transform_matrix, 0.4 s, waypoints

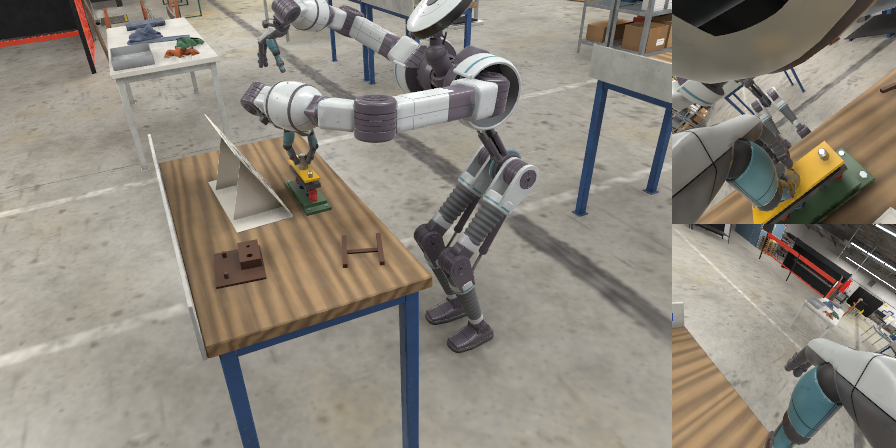R 592 -517 333, 1 1 -100, 31 -95 -1, 119, tips 21 -14 152, 30 130 154, 6 130 155. L 660 0 146, 0 -1 -100, 100 -10 0, 16, tips 23 -40 153, 34 -76 155, 9 -75 154. Base. Camera 1109 1621 894, -27 -81 -52, -93 37 -8
right matrix: 0.949 0.314 0.007 0.592 0.314 -0.949 0.011 -0.517 0.010 -0.008 -1.000 0.333; gripper: 0.119; thumb: 0.021 -0.014 0.152; index: 0.030 0.130 0.154; middle: 0.006 0.130 0.155
left matrix: 0.099 0.995 -0.001 0.660 0.995 -0.099 -0.010 0.000 -0.010 0.000 -1.000 0.146; gripper: 0.016; thumb: 0.023 -0.040 0.153; index: 0.034 -0.076 0.155; middle: 0.009 -0.075 0.154
base: 0.000 0.000 0.000

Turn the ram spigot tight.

right matrix: 0.949 0.315 0.007 0.592 0.315 -0.949 0.012 -0.517 0.011 -0.009 -1.000 0.333
left matrix: 0.134 0.991 0.002 0.659 0.991 -0.134 0.006 -0.001 0.006 0.001 -1.000 0.147; gripper: 0.019; thumb: 0.023 -0.037 0.153; index: 0.034 -0.078 0.155; middle: 0.009 -0.076 0.154
